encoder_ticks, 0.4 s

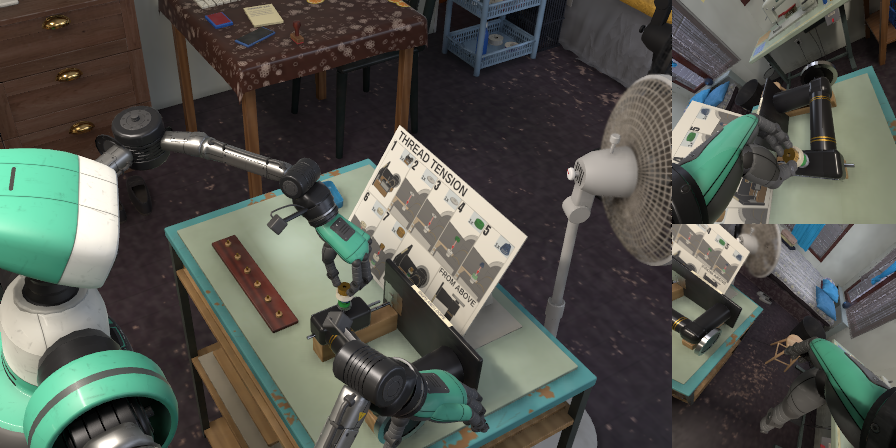R joints 15 82 37 111 86 -99 16, 408 -435 350, 0 0 -100, 100 0 0, 96, tips 15 -12 123, 21 106 124, 4 106 125, -13 107 122, -28 104 102. L joints 107 34 -95 92 100 -53 -5, 544 -1 177, 0 0 -100, -47 88 0, 16, tips 18 -31 124, 24 -63 125, 6 -59 124, -10 -43 56, -22 -41 51. Torso joints 236. Base. Camera -6 -906 1222, 38 66 -65, 87 -50 0
2215,2986,2468,3307,3028,927,2232,96,15,-12,123,21,106,124,4,106,125,-13,107,122,-28,104,102,3263,2430,964,3089,3191,1450,1986,16,18,-31,124,24,-63,125,6,-59,124,-10,-43,56,-22,-41,51,236,0,0,2048

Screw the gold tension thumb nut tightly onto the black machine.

2216,2982,2471,3308,3026,923,2230,96,15,-12,123,21,106,124,4,106,125,-13,107,122,-28,104,102,3264,2428,962,3081,3226,1449,1938,0,9,-35,122,23,-61,125,6,-58,124,-10,-43,56,-22,-41,51,236,0,0,2048
